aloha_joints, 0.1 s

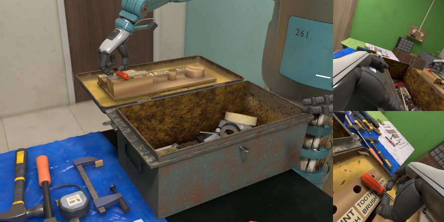R joints 80 65 -78 89 67 -53 31, 577 -398 946, -2 4 -100, 100 -2 -2, 6, tips 18 31 107, 22 60 108, 6 44 66. L joints -9 27 13 134 81 -57 28, 377 159 1004, 1 -92 -39, -99 4 -12, 96, tips 15 12 123, 21 -106 124, 4 -106 125. Torso joints 308. Base. Camera 1090 452 1321, -58 -68 -45, -77 64 2
[-0.151, 0.472, 0.225, 2.341, 1.420, -1.004, 0.485, 1.00, 0.015, 0.012, 0.123, 0.021, -0.106, 0.124, 0.004, -0.106, 0.125, 1.388, 1.141, -1.361, 1.558, 1.175, -0.926, 0.541, 0.06, 0.018, 0.031, 0.107, 0.022, 0.060, 0.108, 0.006, 0.044, 0.066, 0.308, 0.000, 0.000, 0.000]

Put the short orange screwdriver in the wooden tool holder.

[-0.151, 0.472, 0.225, 2.341, 1.420, -1.003, 0.485, 1.00, 0.015, 0.012, 0.123, 0.021, -0.106, 0.124, 0.004, -0.106, 0.125, 1.388, 1.141, -1.361, 1.558, 1.175, -0.926, 0.540, 0.21, 0.017, 0.022, 0.107, 0.019, 0.070, 0.108, 0.006, 0.044, 0.072, 0.308, 0.000, 0.000, 0.000]
